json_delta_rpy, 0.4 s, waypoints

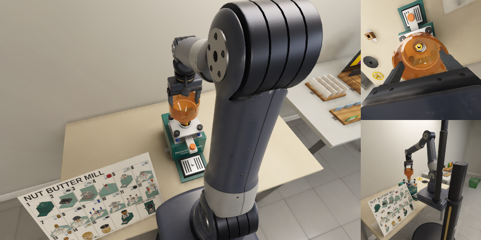R 456 -22 344, 1 0 -100, 0 100 0, 92. Base. Head -17 53. Camera 12 131 850, 58 -18 -80, -30 -96 0

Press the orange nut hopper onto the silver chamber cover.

{"arm": {"position": {"x": -0.6, "y": -8.3, "z": -20.2}, "rotation": {"roll": -0.7, "pitch": 0.1, "yaw": 0.0}, "grip": 0.86}, "base": {"forward": 0.0, "left": -0.6, "turn_left": 0.0}}
